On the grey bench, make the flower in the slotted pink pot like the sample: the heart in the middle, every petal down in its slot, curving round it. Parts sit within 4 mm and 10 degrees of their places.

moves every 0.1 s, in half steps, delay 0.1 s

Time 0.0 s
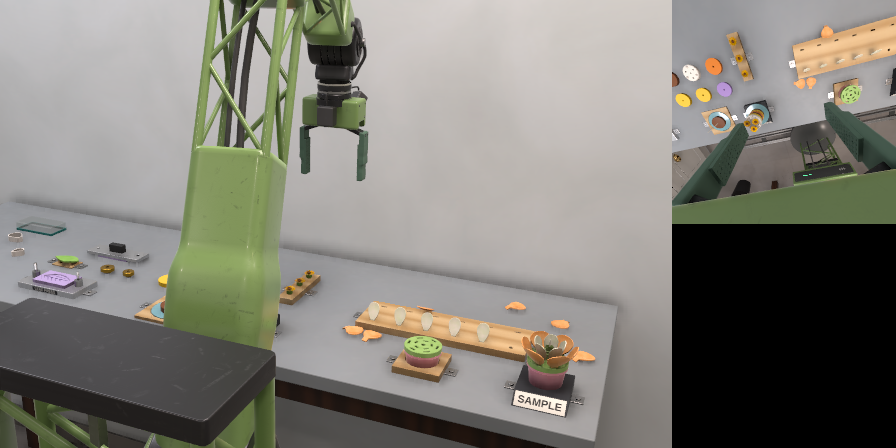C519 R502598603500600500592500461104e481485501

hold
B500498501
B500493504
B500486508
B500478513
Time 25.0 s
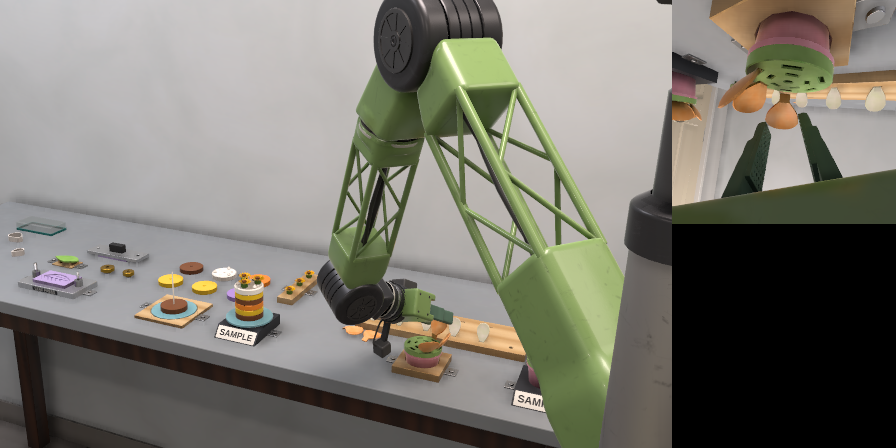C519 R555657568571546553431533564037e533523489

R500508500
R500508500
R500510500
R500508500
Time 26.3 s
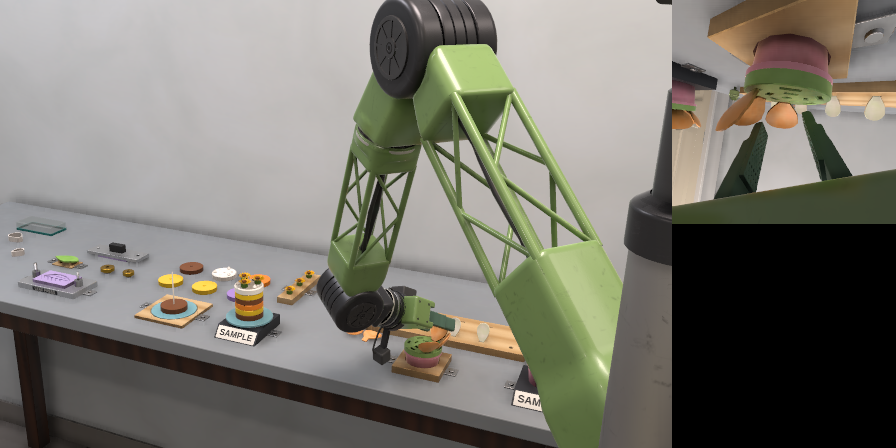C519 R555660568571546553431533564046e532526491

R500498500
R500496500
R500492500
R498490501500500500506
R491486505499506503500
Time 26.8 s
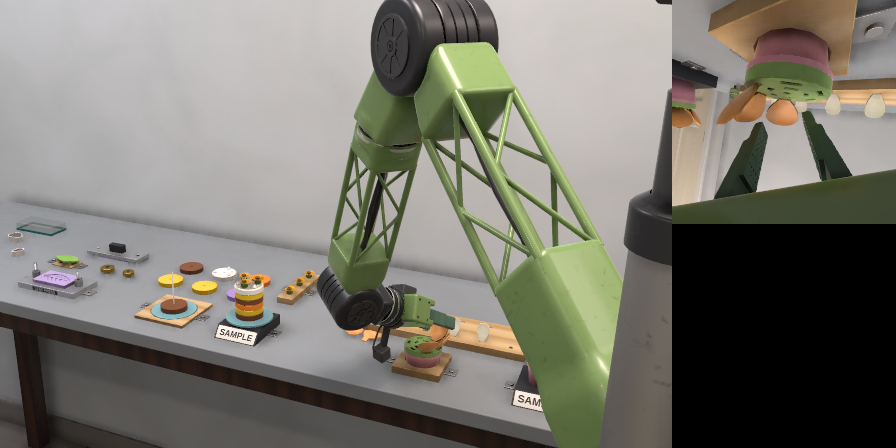C519 R555659568571546553431533564046e532525490

R482484509496514509500
R469488518490524516500
R458496523486532525500
R449506528481532534500
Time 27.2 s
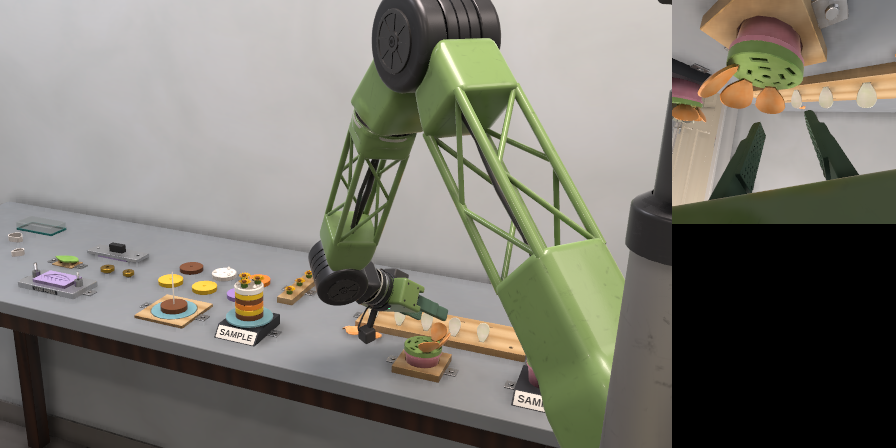C519 R550656570573555540437531571052e532524489

R446506527480532539500
R446508527480530544500
R446512530480526548500
R446510530480524553500
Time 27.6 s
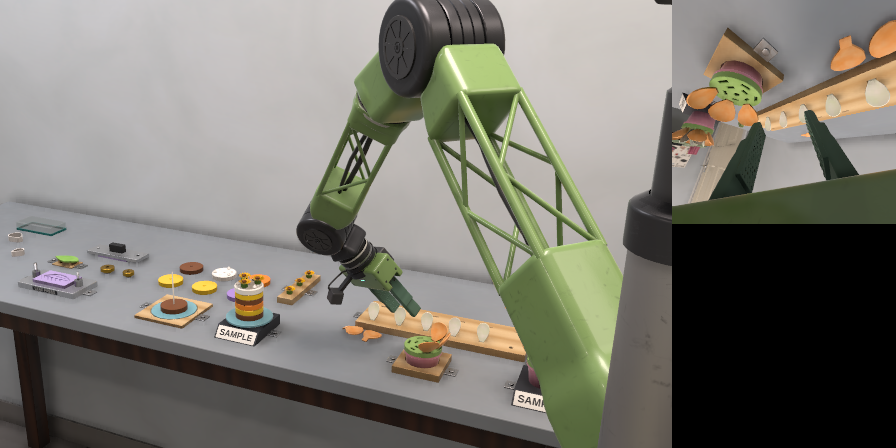C519 R538658576559580514447525581052e535526492

R445514528481520555500
R445518528483518556500
R446518530486516556500
R446522530486516556500
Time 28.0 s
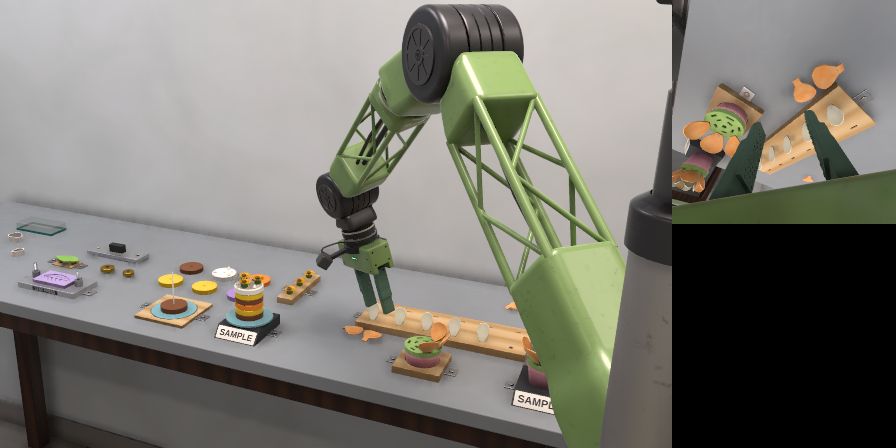C519 R525661583523597496451515586052e542529498

R447524529489514557500
R451528527491514554500
R458530523494512546500
R467534519495510534500
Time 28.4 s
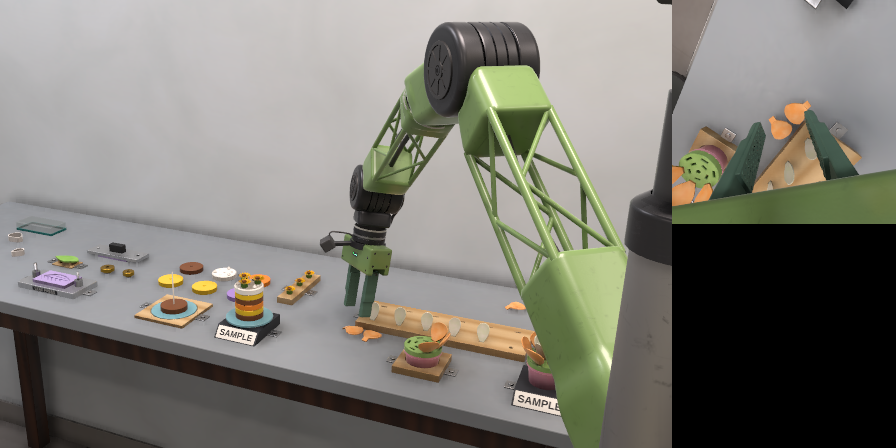C519 R514666589483598488457503590052e550534506

R480534510495506521500
R491526505496504511500
R498512501
hold
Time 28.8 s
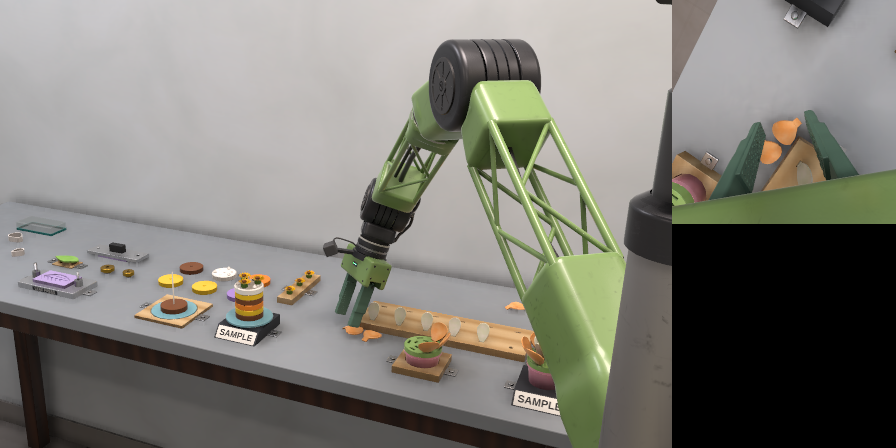C519 R510672591469594487460500592052e553540512

hold
hold
R500512500500498500500
R499520498
R499524498
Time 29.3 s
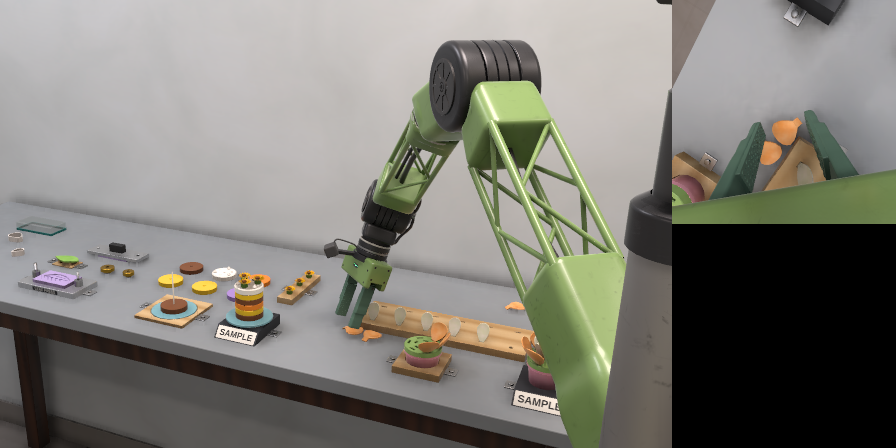C519 R510673591469594486460500592052e553541512

R500518500
R500514500
R500510500
hold
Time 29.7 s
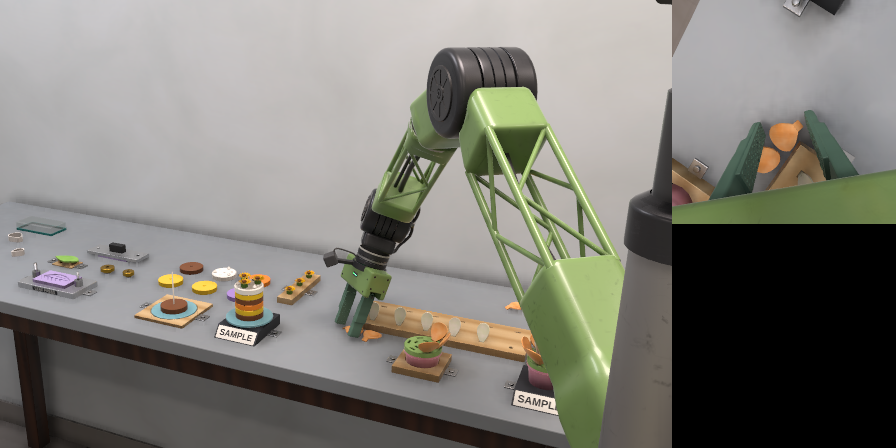C519 R510677591469594486460500592052e553543514

hold
R502500499500500500492
hold
hold
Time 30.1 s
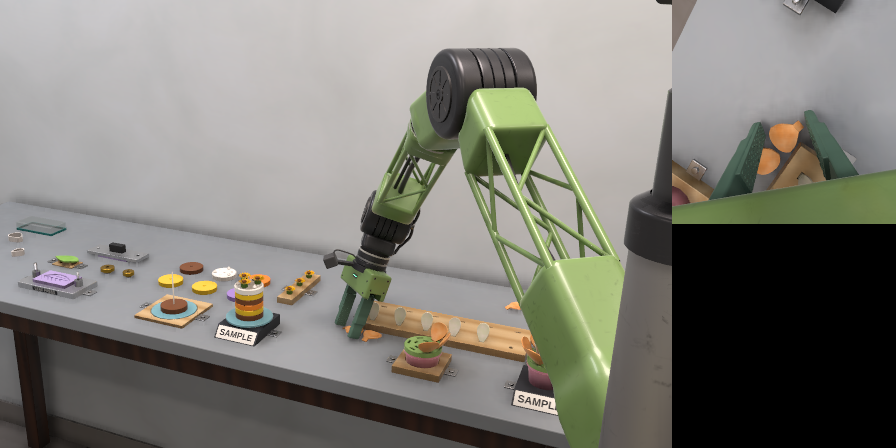C519 R510677591469594486460500592050e553544514

hold
R500498500
R500486500
R497474499
R483474488
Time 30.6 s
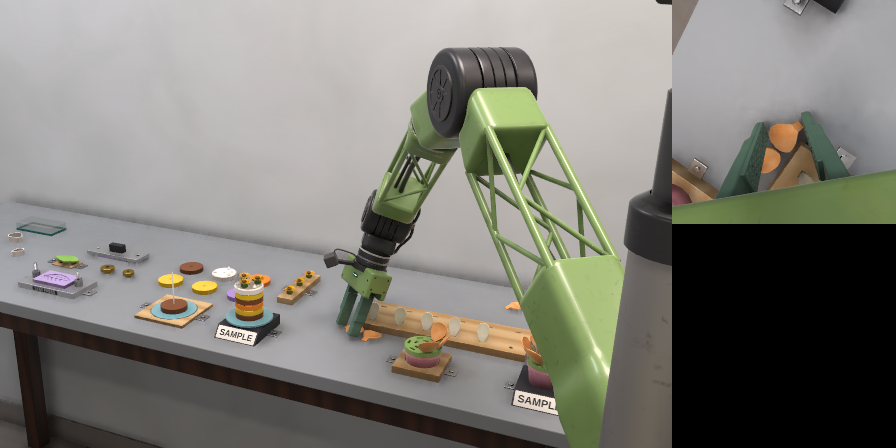C519 R510676591469594486460500592044e553543514

R470484481
R470500481
R480512488
R490512494
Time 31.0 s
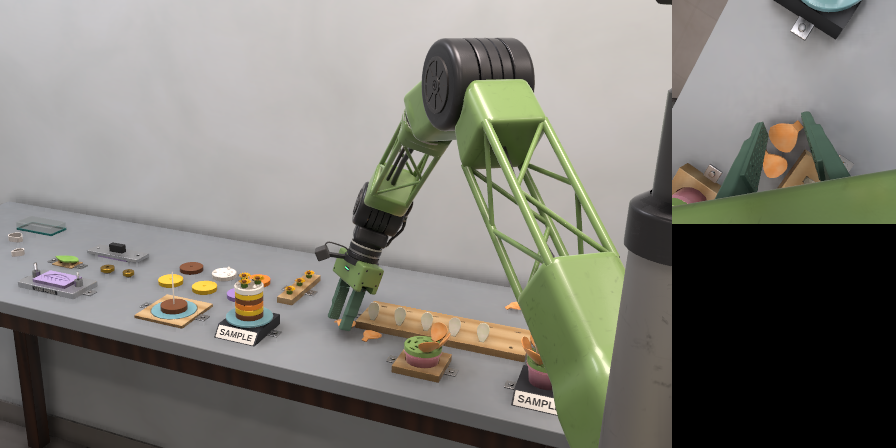C519 R505673588469594486460500592044e550540511

hold
hold
hold
R500506500
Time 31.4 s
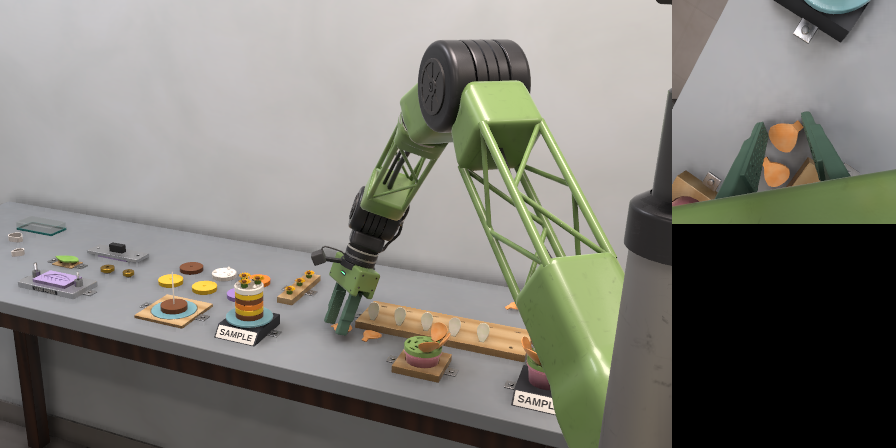C519 R504674587469594486460500592044e549541511

R500512500
R500514500
R500510500
R500506500
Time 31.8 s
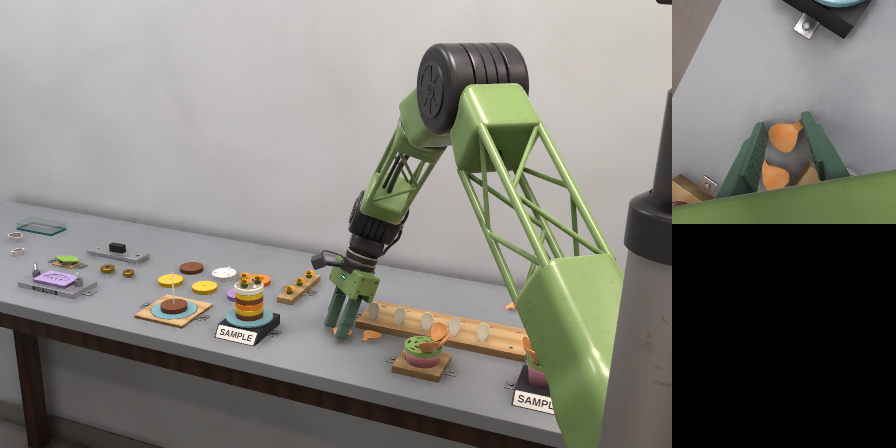C519 R504677587469594486460500591044e549542512

R500504500500502500500
hold
hold
R500500500500500500508
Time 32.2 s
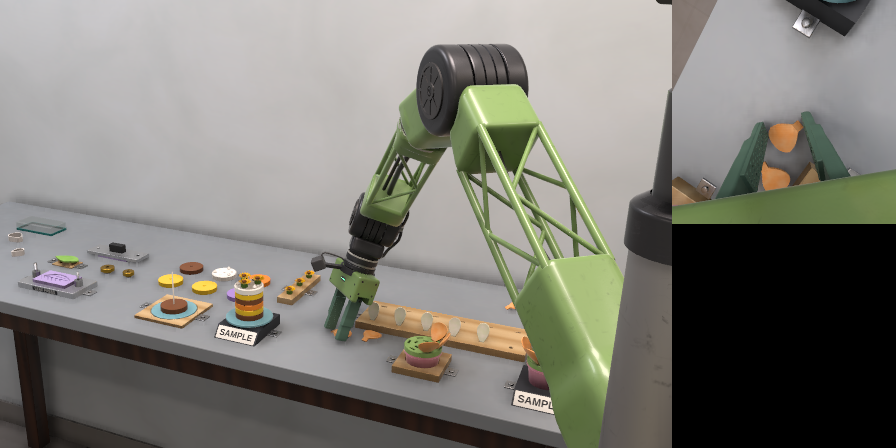C519 R504677587469594486460500592044e549542512

hold
hold
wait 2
R500498500
R500496500
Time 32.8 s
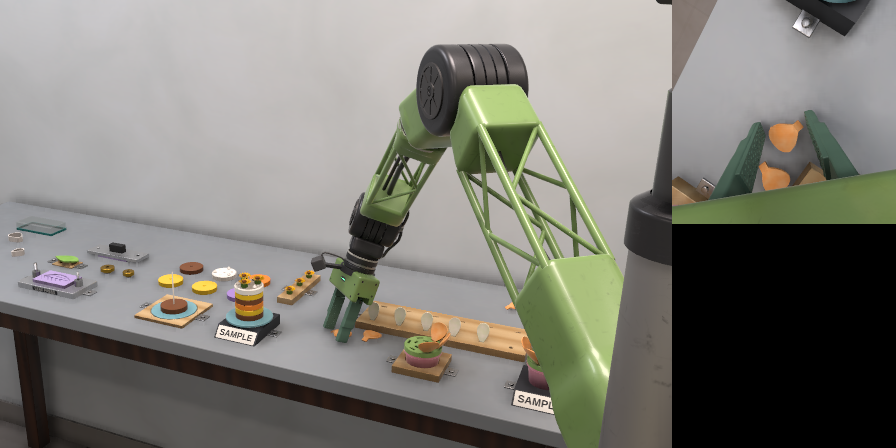C519 R504677587469594486460500592052e549542512

R500492500
R501488502500502500494
R501486502501510497500
R503486501499520494500
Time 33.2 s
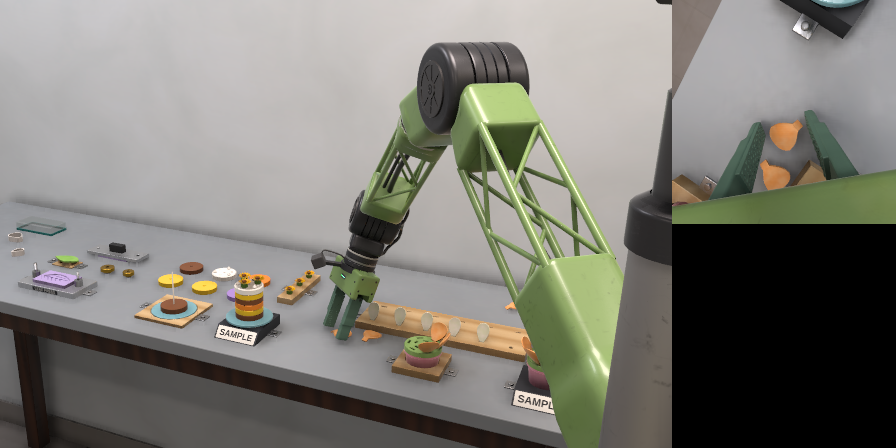C519 R504676587469594487461500592051e549541511

R504488500498536487500
R508492503496550484500
R506492504496558484500
R506492504499560485500
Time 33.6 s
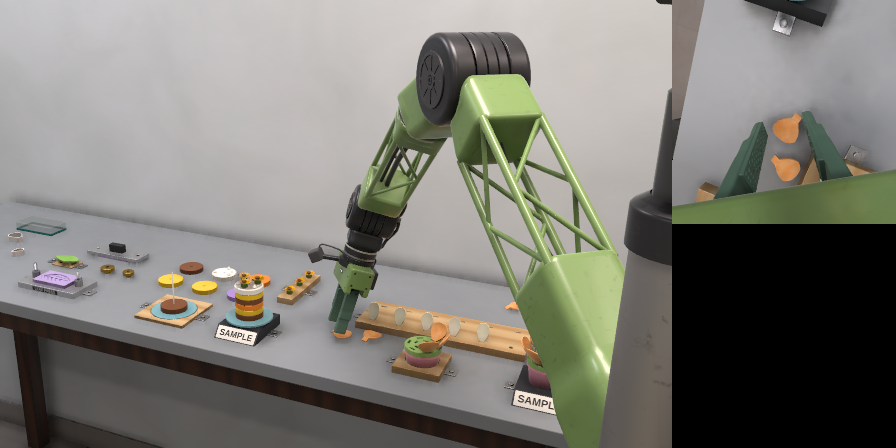C519 R505673587474596493486504599046e548537508

R505494502500562487500
R508498503502562490500
R509500504503560492500
R508498503502554495500
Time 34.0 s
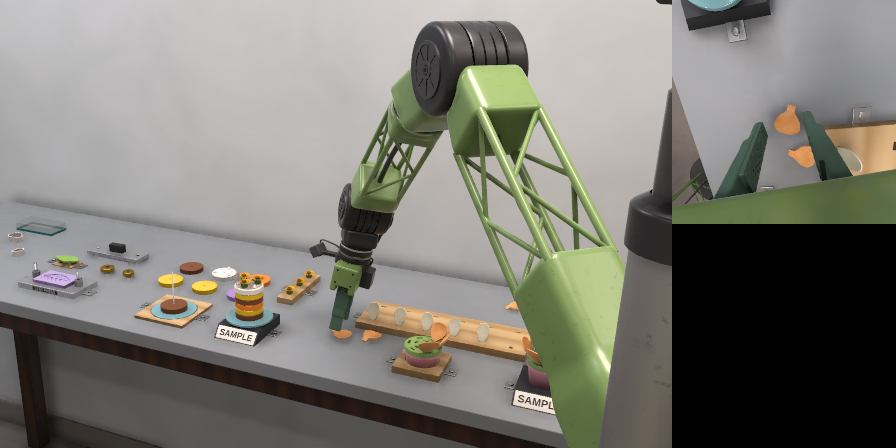C519 R506672588482598503533503594046e546534504

R505502502503546496500
R504506503503534496500
R500504500501522497500
hold
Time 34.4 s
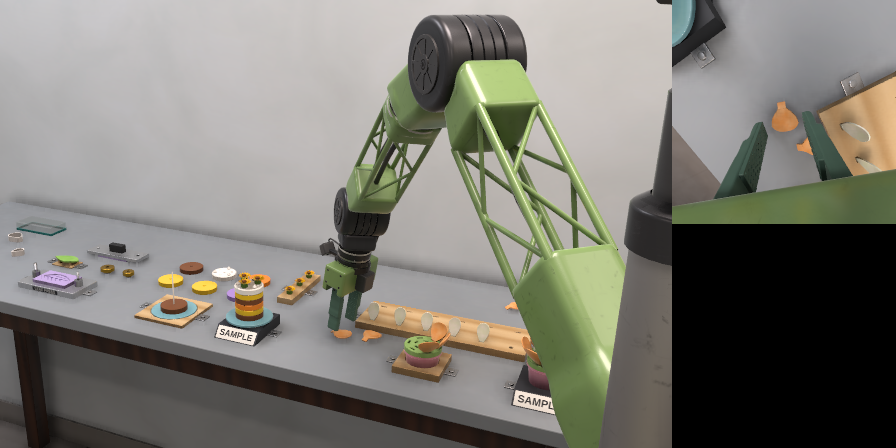C519 R508672589488599510563500578046e545532502

hold
R501510497500500500500
R501520497
R500524500
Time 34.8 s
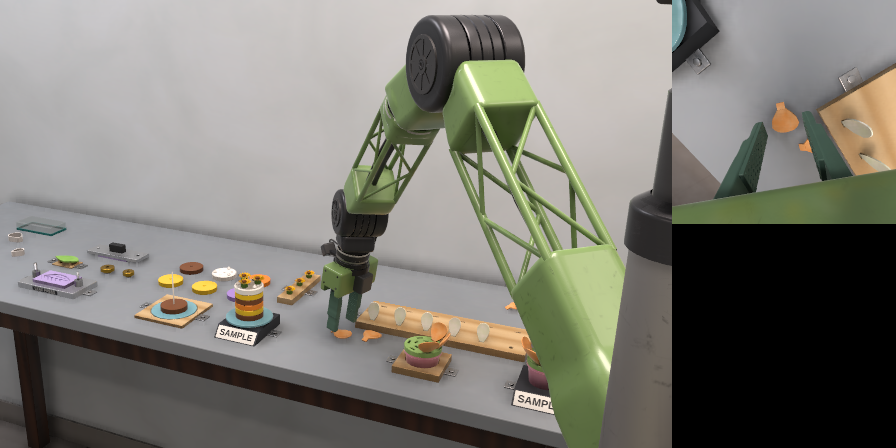C519 R508673589489599510566500575046e544532502

R498520501
R500514500
R500508500500500500492
hold
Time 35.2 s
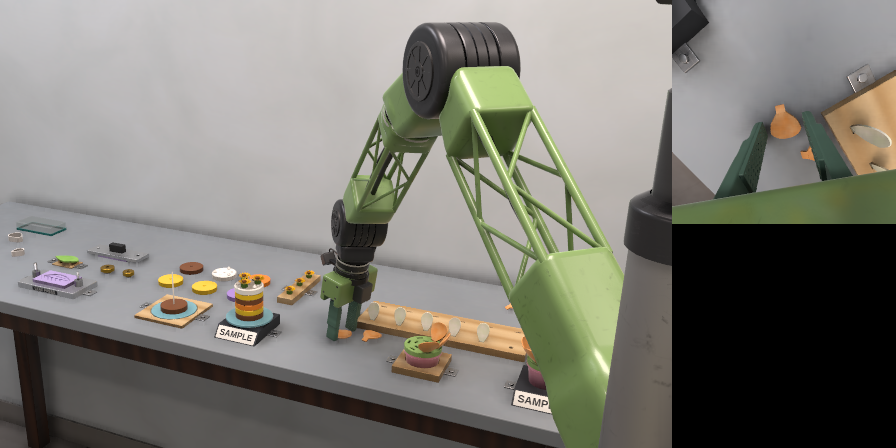C519 R508678589489599510566500575046e543535504

hold
hold
R500498500
R502484499499506503500
R504468496498512505500
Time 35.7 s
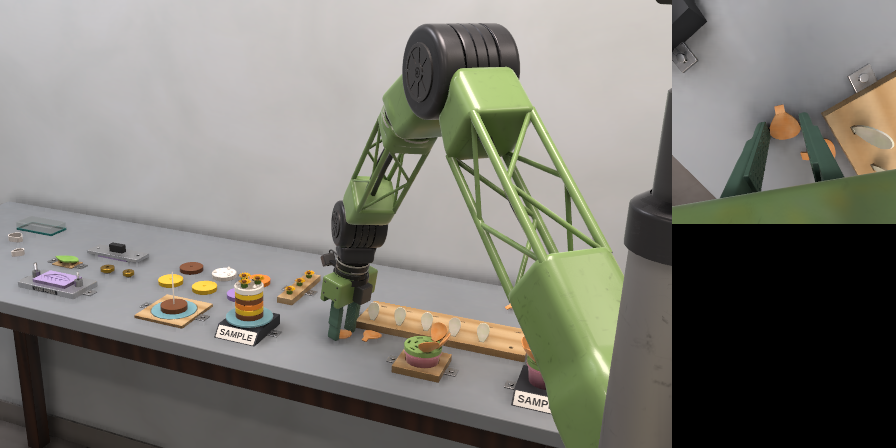C519 R508678589489599510566500575038e543535504

R511460490495526512500
R516460483489544519500
R522466478481560525500
R527468473475570531500
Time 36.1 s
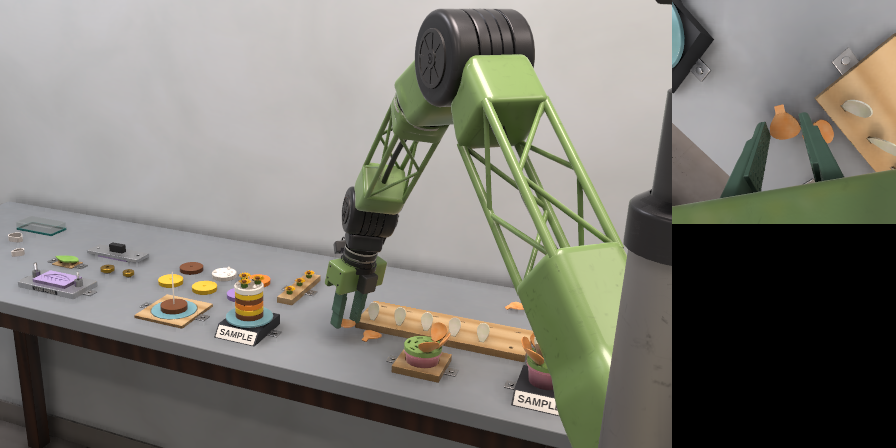C519 R510670586482598509580509559038e548529501

R528472472470576533500
R528474472465578533500
R528478472464576534500
R528484472463576532500
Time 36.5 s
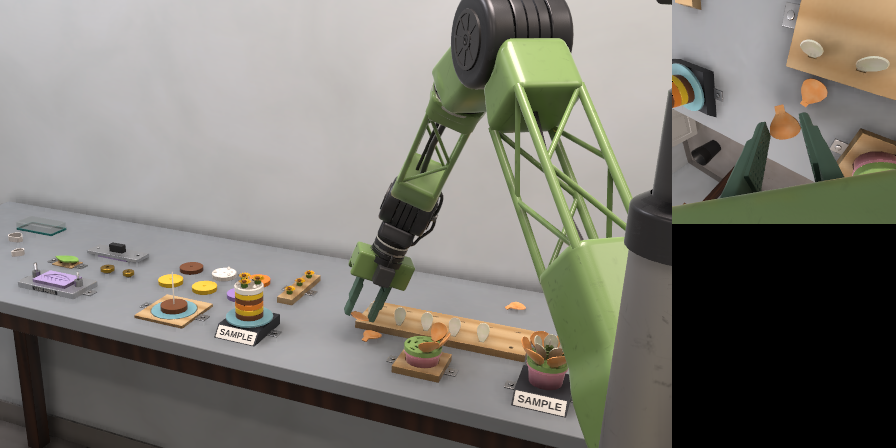C519 R516664580463593504593537503038e559523499

R528484472461576533500
R528486472461574533500
R528488472458572532500
R529490474456572533500
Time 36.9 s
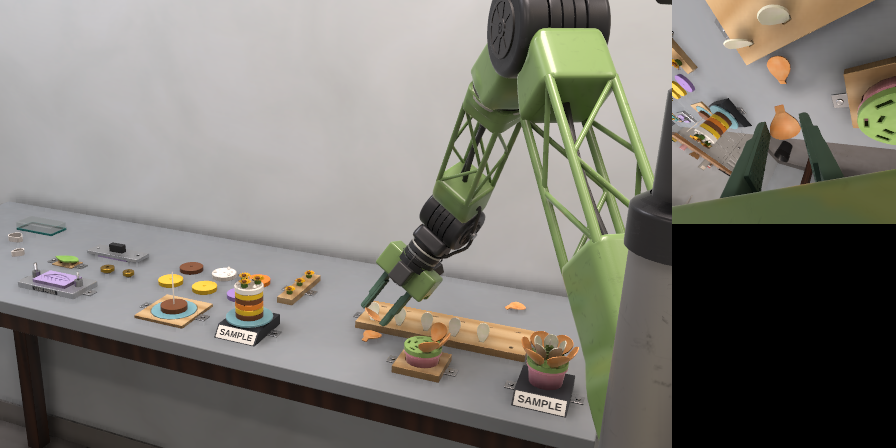C519 R522660574443582506565550442038e570520497

R529492474456572533500
R529492474456570533500
R526494476460566532500
R525498478463558528500
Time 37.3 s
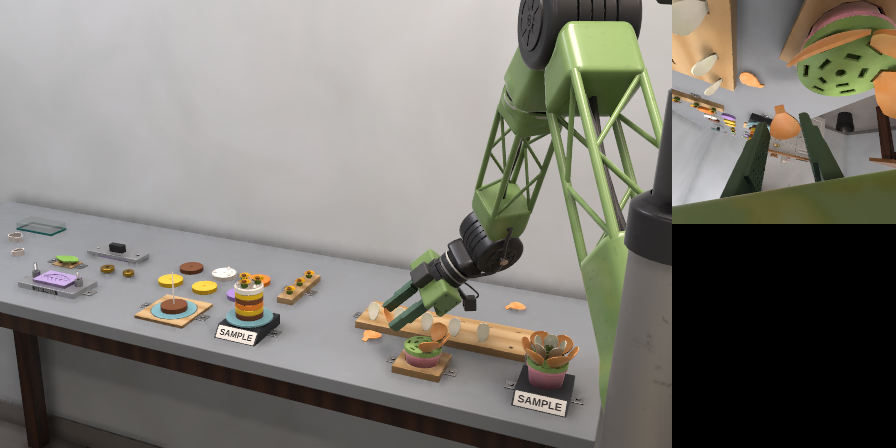C519 R528658568430569517510533406038e579517496

R522502482469548523500
R518506486474540520500
R512508487480528514500
R508510494487518509500
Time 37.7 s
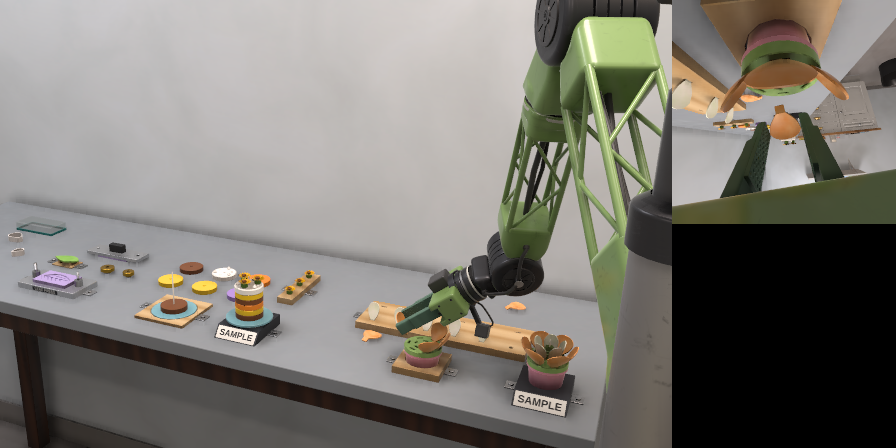C519 R533658564426561529469507405038e583516495

R505506497
R502502499498502501500
hold
hold
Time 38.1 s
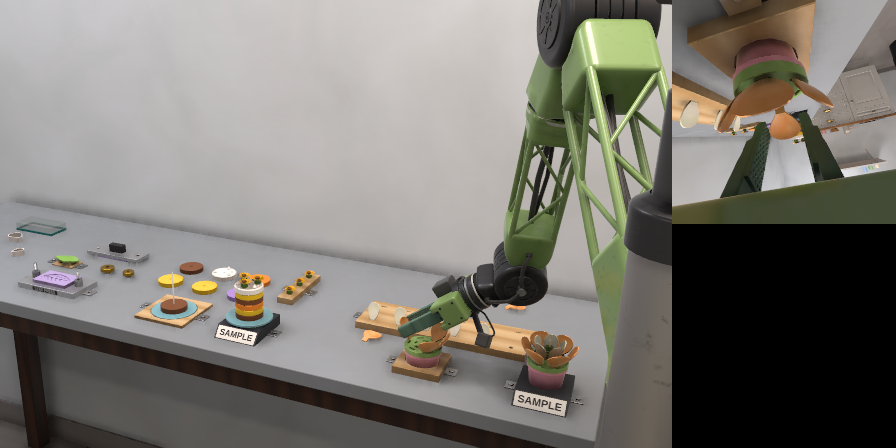C519 R534660563426560532460500408038e583517495

hold
R500504500
R500506500
R500508500
R502508499
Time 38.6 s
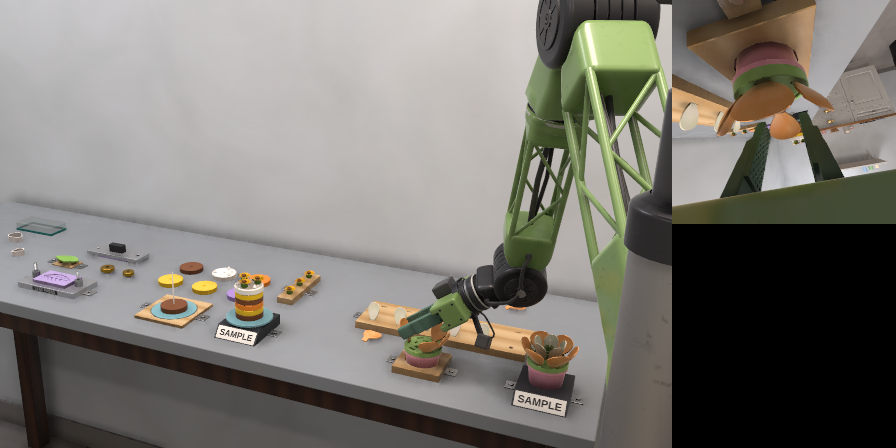C519 R534661563426560532461500408038e583517496

R502510499
R500510500
R500508500
R500506500
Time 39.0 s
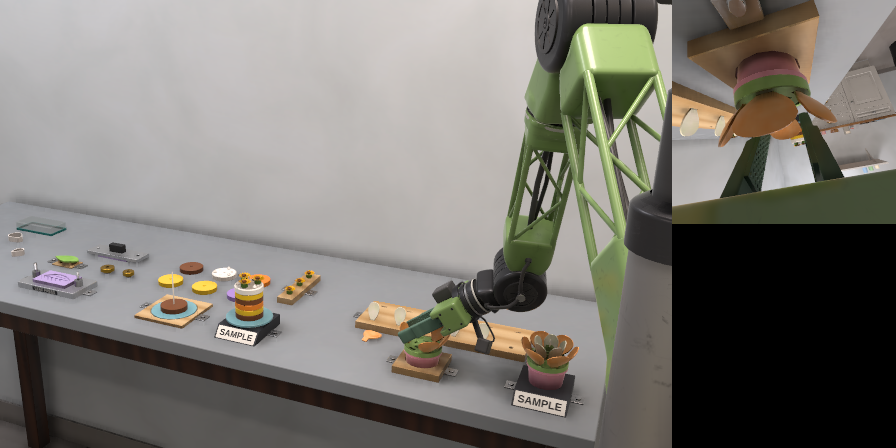C519 R534663563426560531461500408038e583518497

R500502500
hold
hold
R500500500500500500507
hold
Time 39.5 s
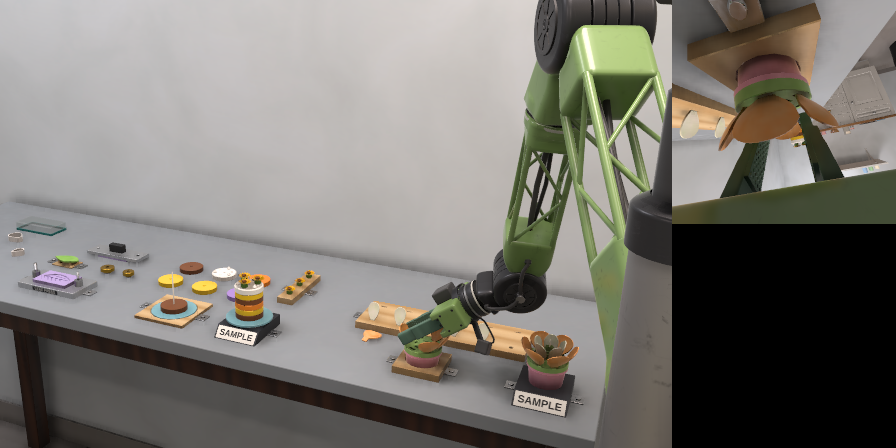C519 R534663563426560532461500408038e583519498

hold
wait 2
R500498500
R500494500
R500490500
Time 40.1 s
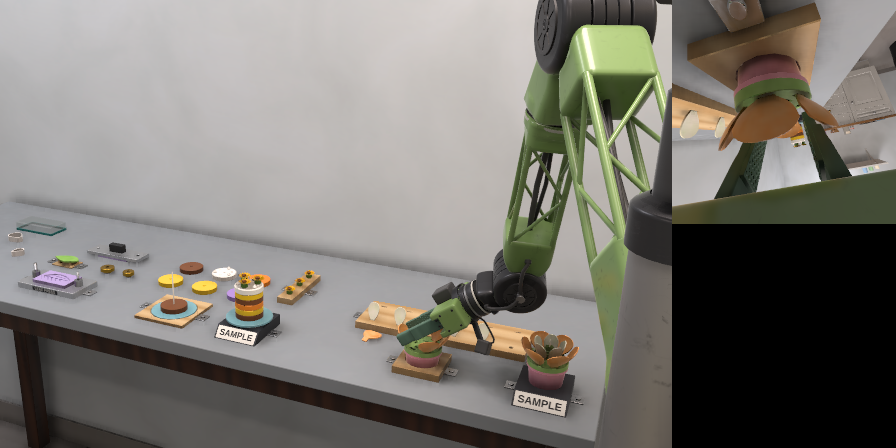C519 R534663563426560531461500408045e583519498

R500482500
R498468501502498499500
R494460510506484499500
R483466524512462496500
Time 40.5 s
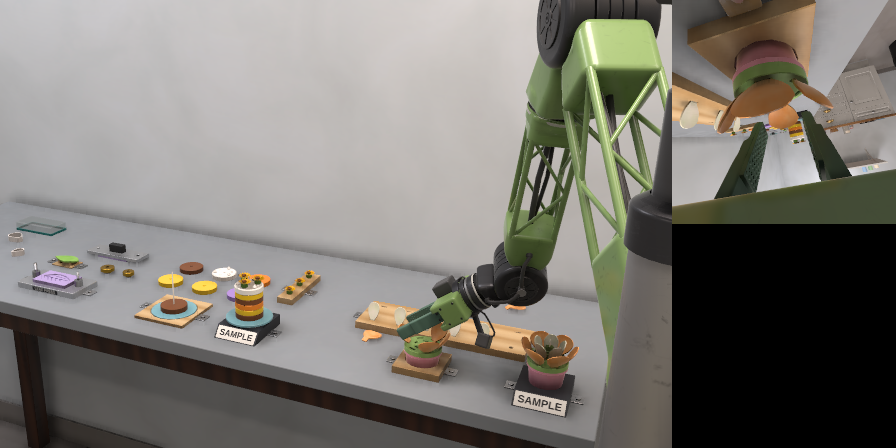C519 R534659563426560531461501408045e583516495

R478484536514446493500
R476496537514440488500
R479504538513438482500
R478512536513438478500
